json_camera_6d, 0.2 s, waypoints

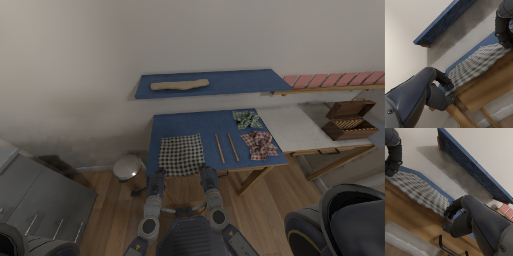R 50 225 652, -7 7 100, -12 -99 6, 15, tips 15 32 124, 24 62 126, 7 62 125, -10 41 66, -21 39 59. L -146 240 639, -6 7 100, 4 100 -7, 14, tips 15 -33 123, 24 -62 126, 6 -62 125, -10 -40 66, -21 -39 59. Base. Head -6 49. Camera 1443, 0 -66 -75
{"right": {"position": [0.050, 0.225, 0.652], "rotation": [-0.991, 0.111, -0.074, -0.116, -0.991, 0.065], "gripper": 0.015, "thumb": [0.015, 0.032, 0.124], "index": [0.024, 0.062, 0.126], "middle": [0.007, 0.062, 0.125], "ring": [-0.010, 0.041, 0.066], "little": [-0.021, 0.039, 0.059]}, "left": {"position": [-0.146, 0.240, 0.639], "rotation": [0.997, -0.041, 0.061, 0.045, 0.997, -0.066], "gripper": 0.014, "thumb": [0.015, -0.033, 0.123], "index": [0.024, -0.062, 0.126], "middle": [0.006, -0.062, 0.125], "ring": [-0.010, -0.040, 0.066], "little": [-0.021, -0.039, 0.059]}, "base": [0.000, 0.000, 0.000], "head": [-0.099, 0.850]}

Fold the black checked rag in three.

{"right": {"position": [0.051, 0.225, 0.652], "rotation": [-0.991, 0.110, -0.074, -0.115, -0.991, 0.066], "gripper": 0.016, "thumb": [0.015, 0.032, 0.125], "index": [0.024, 0.062, 0.125], "middle": [0.006, 0.062, 0.125], "ring": [-0.010, 0.041, 0.066], "little": [-0.021, 0.039, 0.060]}, "left": {"position": [-0.146, 0.240, 0.639], "rotation": [0.997, -0.040, 0.061, 0.044, 0.997, -0.067], "gripper": 0.016, "thumb": [0.015, -0.031, 0.124], "index": [0.024, -0.062, 0.126], "middle": [0.006, -0.063, 0.126], "ring": [-0.010, -0.040, 0.066], "little": [-0.021, -0.039, 0.059]}, "base": [0.000, 0.000, 0.000], "head": [-0.101, 0.850]}
